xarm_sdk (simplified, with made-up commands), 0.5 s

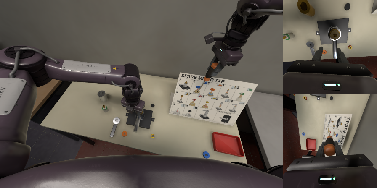R 501 -323 382, 0 0 -100, 100 2 0, 29. L 404 39 157, 0 0 -100, -38 -92 0, 47. Base. Head 0 55. Camera 129 -2 735, 57 0 -82, 0 -100 0
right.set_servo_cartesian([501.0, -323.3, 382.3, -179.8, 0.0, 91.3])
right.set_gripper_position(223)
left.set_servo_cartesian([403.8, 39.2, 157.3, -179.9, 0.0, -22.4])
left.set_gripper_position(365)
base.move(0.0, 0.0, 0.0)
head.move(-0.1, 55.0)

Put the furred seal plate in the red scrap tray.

right.set_servo_cartesian([500.6, -323.1, 382.9, -179.8, -0.1, 91.3])
right.set_gripper_position(0)
left.set_servo_cartesian([439.2, 8.4, 122.8, -179.9, -0.1, -12.4])
base.move(0.1, -0.1, 0.0)
